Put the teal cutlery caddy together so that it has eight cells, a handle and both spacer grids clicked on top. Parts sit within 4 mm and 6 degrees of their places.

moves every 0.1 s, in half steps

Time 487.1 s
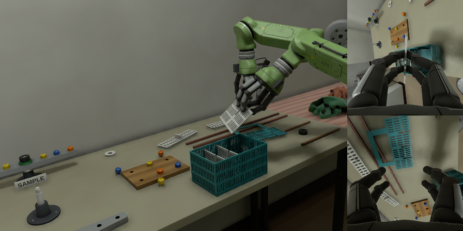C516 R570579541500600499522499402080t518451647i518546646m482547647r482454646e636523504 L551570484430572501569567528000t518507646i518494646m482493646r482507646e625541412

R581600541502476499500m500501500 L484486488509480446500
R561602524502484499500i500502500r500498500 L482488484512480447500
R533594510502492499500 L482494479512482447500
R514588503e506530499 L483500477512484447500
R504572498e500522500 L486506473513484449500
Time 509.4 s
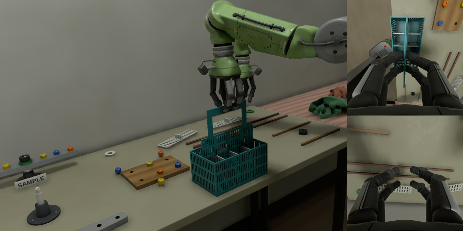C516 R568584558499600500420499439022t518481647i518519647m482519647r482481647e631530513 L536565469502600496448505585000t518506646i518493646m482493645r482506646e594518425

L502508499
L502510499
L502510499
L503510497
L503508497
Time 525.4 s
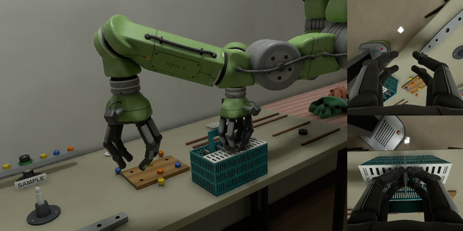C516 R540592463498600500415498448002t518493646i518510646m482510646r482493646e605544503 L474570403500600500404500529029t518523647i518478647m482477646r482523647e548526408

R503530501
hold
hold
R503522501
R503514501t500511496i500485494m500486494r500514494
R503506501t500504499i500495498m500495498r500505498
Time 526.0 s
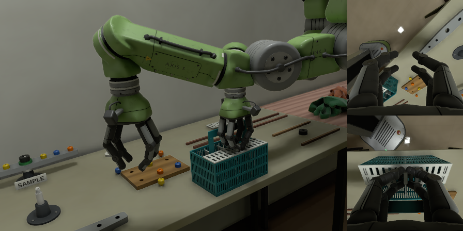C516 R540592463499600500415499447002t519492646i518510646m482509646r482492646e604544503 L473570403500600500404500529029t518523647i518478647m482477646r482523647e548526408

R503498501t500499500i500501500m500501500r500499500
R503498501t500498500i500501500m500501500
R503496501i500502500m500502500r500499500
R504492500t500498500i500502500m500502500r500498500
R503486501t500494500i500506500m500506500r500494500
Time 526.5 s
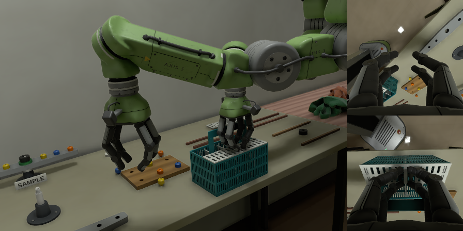C516 R540591462499600501415499448008t519489646i518513646m482512646r482489646e605544503 L473570403500600500404500529029t518523647i518478647m482477646r482523647e548526408

R503466501t500492500i500507500m500507500r500491500
R503442501i500505500r500493500
R503424501
R503418501i500501500r500498500
R503430501t500499500
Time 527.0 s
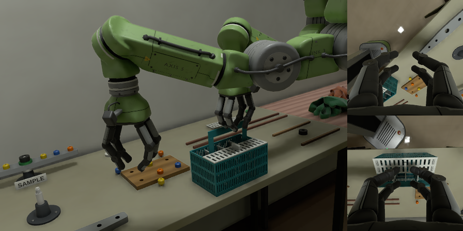C516 R540574463498600501415499448021t519482646i518519646m482519646r482481646e603536502 L473570403500600500404500529029t518523647i518478647m482477646r482523647e548526408

R502448504
R492472517
R480490535
R464502564
R452506589
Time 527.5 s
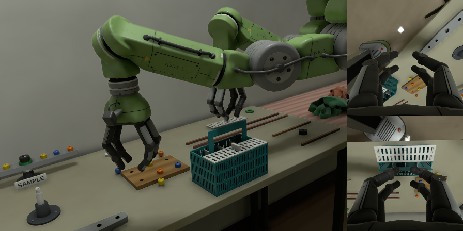C516 R534569472499600501415499448022t519481646i518519646m482519646r482481646e602531502 L473570403500600500404500529029t518523647i518478647m482477646r482523647e548526408

R447508604500502500500
R450508609
R458508608
R464508607
R470508607503502501500
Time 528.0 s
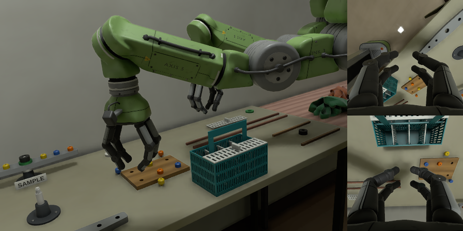C516 R523571498499600500414499448022t519481646i518519646m482519646r482481646e597531506 L473570403500600500404500529029t518523647i518478647m482477646r482523647e548526408

R477506606
R485506605500502500500 L503498501
R489508605
R497508604
R504508603503502501500
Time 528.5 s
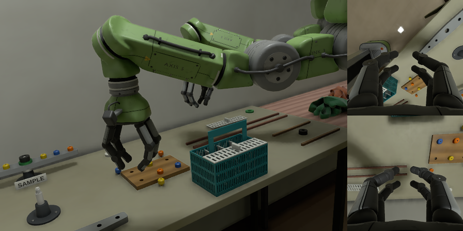C516 R519574528500600499414499450022t519481646i518519646m482519646r482481646e592531511 L473570403500600500404500529029t518523647i518478647m482477646r482523647e548526408

R512508602e493494523
R517508599
R524506599
R532508597
R538508597502502499500
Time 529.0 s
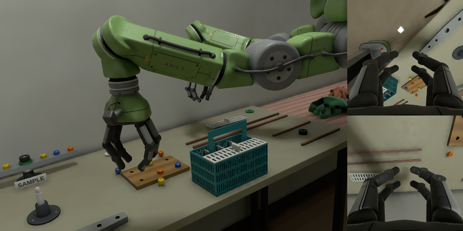C516 R525576555499600500413499450022t519481646i518519646m482519646r482481646e591530517 L473570403500600500404500529029t518523647i518478647m482477646r482523647e548526408

R544508596
R552506593500502500500
R558508593
R565514594502502499500e509498526
R571522593e512500527
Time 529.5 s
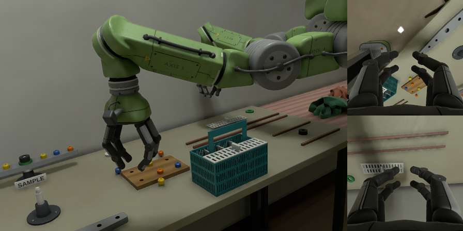C516 R539579580500600499412499452022t519481646i518519646m482519646r482481646e592530525 L473570403500600500404500529029t518523647i518478647m482477646r482523647e548525408

R579546590502502499500e514510527
R579568586
R571584574
R557590556
R537588530
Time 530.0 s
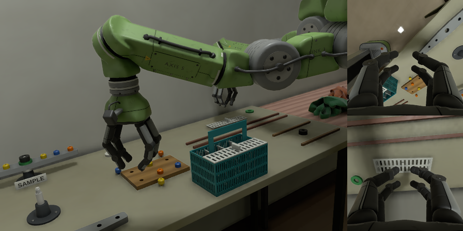C516 R557599599500600499412499452022t519481646i518519646m482519646r482481646e596535532 L473570403500600500404500529029t518523647i518478647m482477646r482523647e548526408

R516574511503502501500
R502548499
R500524496
R501508497
hold
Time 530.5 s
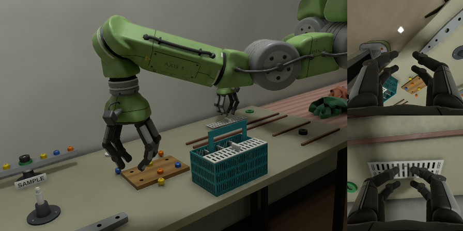C516 R558608600499600500412499453022t519481646i518519646m482519646r482481646e596539533 L473570403500600500404500529029t518523647i518478647m482477646r482523647e548526408

hold
hold
hold
R501498497
R500498496
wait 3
R502504499
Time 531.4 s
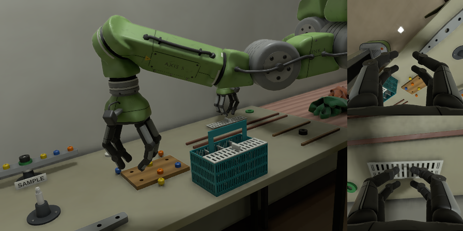C516 R558608599499600500412499453022t519481646i518519646m482519646r482481646e596540532 L473570403500600500404500529029t518523647i518478647m482477646r482523647e548526408

R500510500
R500520500
R498526501502498499500
R499528498
R502524499t500502500i500498500m500498500r500502500
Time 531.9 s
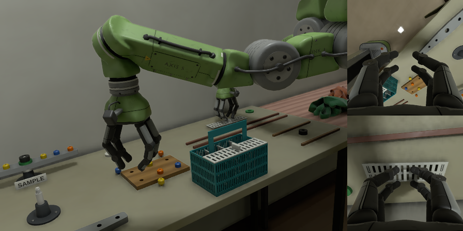C516 R557614599500600500412500452022t519481646i518519646m482519646r482481646e596541533 L473570403500600500404500529029t518523647i518478647m482477646r482523647e548526408

R502516499500500500500t500504500i500496500m500495500r500505500
R502506499t500504500i500496500
R501502497t500504500i500495500m500495500r500505500
Rt500504500i500495500m500495500r500505500
Rt500504500m500495500r500505500
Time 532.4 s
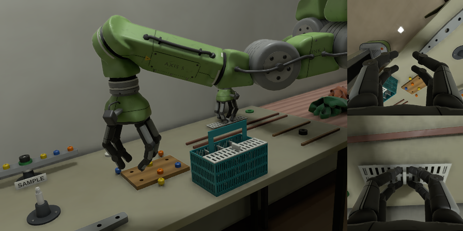C516 R557616599500600500412500452011t519487646i518514646m482513646r482487646e596542533 L473570403500600500404500529029t518523647i518478647m482477646r482523647e548526408

Rt500504500i500495500m500495500r500505500
Rt500504500i500495500m500495500r500505500
Rt500504500i500495500m500499500r500501500
R502500499t500502499i500496498m500496498r500505498
Rt500507496i500489494m500488494r500512494
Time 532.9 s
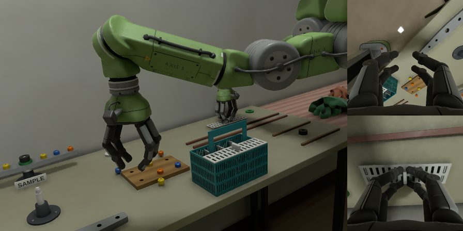C516 R557616599500600500412500452004t519490647i518510647m482510647r482490647e596542533 L473570403500600500404500529029t518523647i518478647m482477646r482523647e548526408

Rt500512494i500482491m500481491r500519491
R502498499t500513493i500482490m500481490r500520490
R502496499t500512494i500482491r500519491
R502494499m500482491
R502490499
R502480499
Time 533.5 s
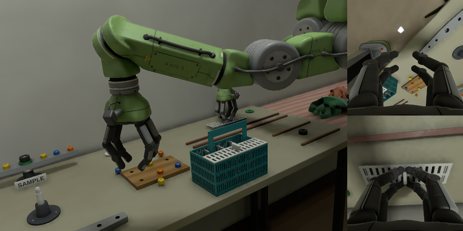C516 R557616599500600500412500452002t519491646i518508646m482508646r482491646e596542533 L473570403500600500404500529029t518523647i518478647m482477646r482523647e548526408

R502466499
R502440499
R501416497
R499400492
R497400479
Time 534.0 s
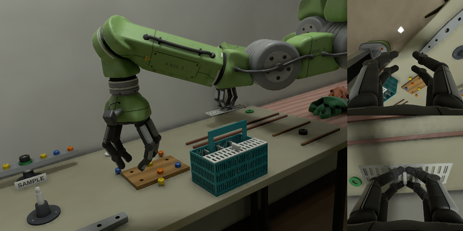C516 R557599599500600501412500452002t519491646i518508646m482508646r482491646e596537532 L473570403500600500404500529029t518523647i518478647m482477646r482523647e548526408

R492412451
R484432424
R478458400e520482441 Le498502501
R477482388497498499500e527490436 Le498504501
R477494381e532502438
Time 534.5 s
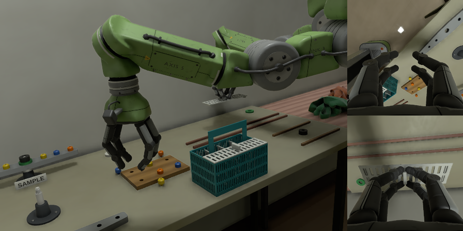C516 R553584579500600501412500452001t519491646i518508646m482508646r482491646e601532519 L473570403500600500404500529029t518523647i518478647m482477646r482523647e548526408

R477500381498498501500e533514446
R502500499500500500500e498500501
R513500549
hold
hold
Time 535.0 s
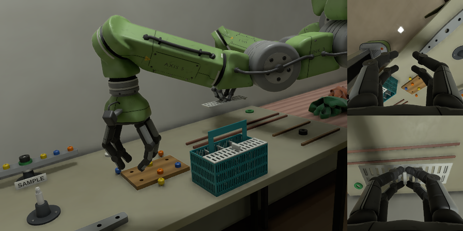C516 R551584573500600501413501452001t519491646i518508646m482508646r482491646e603533516 L473570403500600500404500529029t518523647i518478647m482477646r482523647e548526408

hold
R502498495
R494498492
R480498485
R450500465
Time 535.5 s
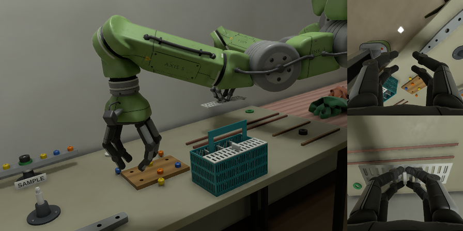C516 R549584571500600501413501451001t519491646i518508646m482508646r482491646e602533516 L473570403500600500404500529029t518523647i518478647m482477646r482523647e548526408

R424502446
R412500429
R414498418499498503500
R421500410
R432500410
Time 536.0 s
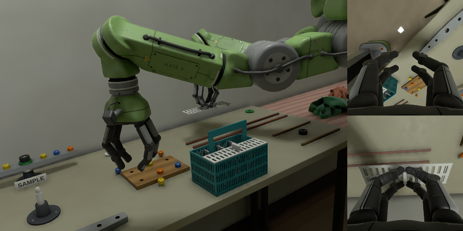C516 R528584553500600501413501451001t519491646i518508646m482508646r482491646e595535516 L473570403500600500404500529029t518523647i518478647m482477646r482523647e548526408

R445500408
R455500406498498501500
R466500403e488500481
R476498401e495498478
R491500399499498503500
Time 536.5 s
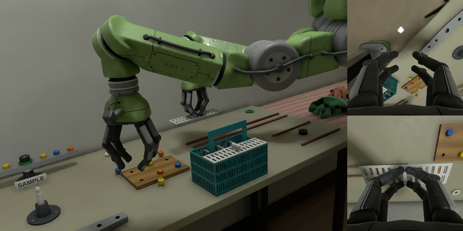C516 R516584530500600501413501450001t519491646i518508646m482508646r482491646e590535511 L473570403500600500404500529029t518523647i518478647m482477646r482523647e548526408

R501502397
R513504394
R523506394
R535508391
R544508391498498501500
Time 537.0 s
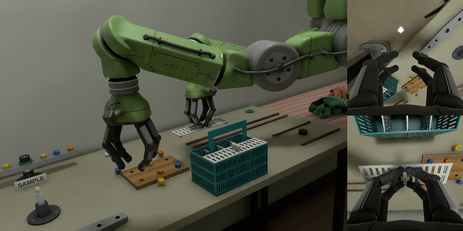C516 R518585502499600502414500449001t519491646i518508646m482508646r482491646e595538506 L473570403500600500404500529029t518523647i518478647m482477646r482523647e548526408

R552506394t499512495i501483492m501482492r501518491
R552502405497498499500
R541500434i501483492m501482491r501518491
R526500465
R511500486
